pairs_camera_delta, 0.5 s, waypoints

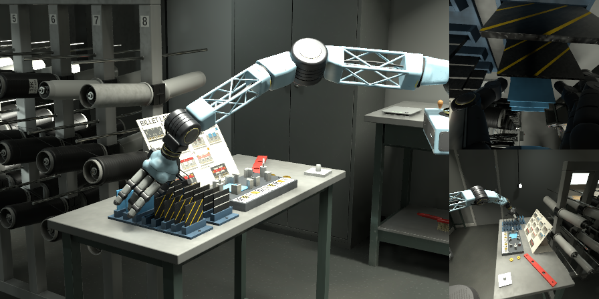R -234 152 1996, -41 78 47, -57 19 -80, 95, tips 0 -45 176, 30 107 170, 0 73 178, -30 107 170. Base. Camera 1509, 0 -98 -22

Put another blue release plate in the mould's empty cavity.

position x=+0 y=+9 z=+2 rotation rx=-0.1 ry=-0.2 rz=+0.3 grip=-10 thumb thumb_x=+0 thumb_y=+6 thumb_z=+0 index index_x=+0 index_y=+1 index_z=+0 middle middle_x=+0 middle_y=-8 middle_z=+0 ring ring_x=+0 ring_y=+1 ring_z=+0 | base forward=+0 left=+0 turn_left=+0.0
